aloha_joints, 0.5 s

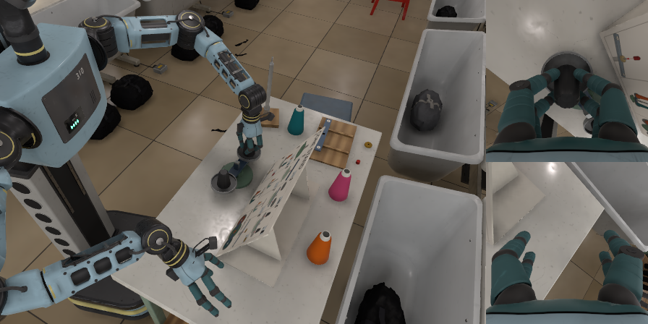R joints 42 64 -62 115 30 -62 120, 542 -286 131, 64 -7 -77, 34 -87 36, 106, tips 18 -61 131, 19 61 131, -19 61 131, -19 -61 131. L joints 85 42 -109 79 91 -67 165, 531 252 79, 0 0 -100, 61 -79 0, 18, tips 19 17 130, 19 -18 131, -19 -17 130, -19 17 130. Torso joints 677. Base. Camera 637 -592 942, -10 66 -74, 98 18 3
[1.489, 0.738, -1.909, 1.385, 1.583, -1.170, 2.886, 0.16, 0.019, 0.017, 0.130, 0.019, -0.018, 0.131, -0.019, -0.017, 0.130, -0.019, 0.017, 0.130, 0.733, 1.122, -1.084, 2.000, 0.525, -1.075, 2.094, 0.95, 0.018, -0.061, 0.131, 0.019, 0.061, 0.131, -0.019, 0.061, 0.131, -0.019, -0.061, 0.131, 0.677, 0.000, 0.000, 0.000]

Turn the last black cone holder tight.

[1.485, 0.738, -1.904, 1.385, 1.579, -1.175, 1.853, 0.03, 0.019, 0.008, 0.128, 0.019, -0.003, 0.125, -0.019, -0.003, 0.126, -0.019, 0.002, 0.126, 0.732, 1.122, -1.085, 1.998, 0.524, -1.073, 2.095, 0.95, 0.018, -0.061, 0.131, 0.019, 0.061, 0.131, -0.019, 0.061, 0.131, -0.019, -0.061, 0.131, 0.678, 0.000, 0.000, 0.000]
